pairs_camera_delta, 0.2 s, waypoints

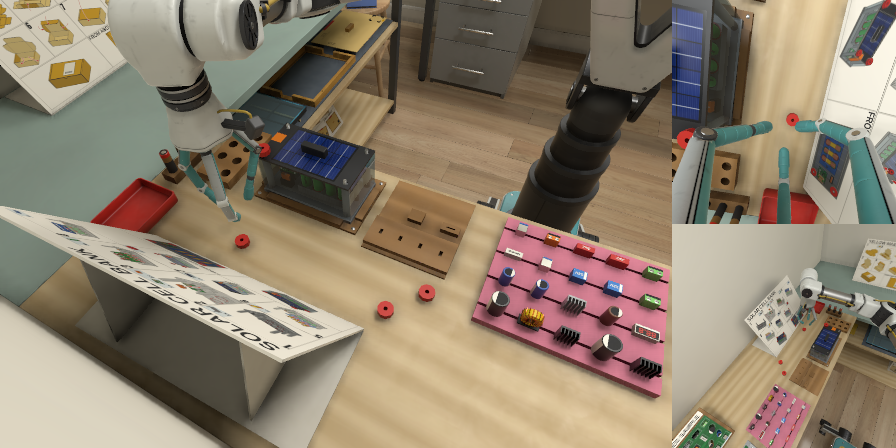R -165 -34 661, 8 60 80, -73 57 -36, 36, tips 0 -25 200, 21 12 200, -22 12 200. Base. Camera 1409, -7 -60 -79

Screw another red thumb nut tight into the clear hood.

position x=-3 y=+42 z=+29 rotation rx=-1.8 ry=-15.6 rz=-19.8 grip=-1 thumb thumb_x=+0 thumb_y=+0 thumb_z=+0 index index_x=+0 index_y=+0 index_z=+0 middle middle_x=+0 middle_y=+0 middle_z=+0 | base forward=+0 left=+0 turn_left=+0.0
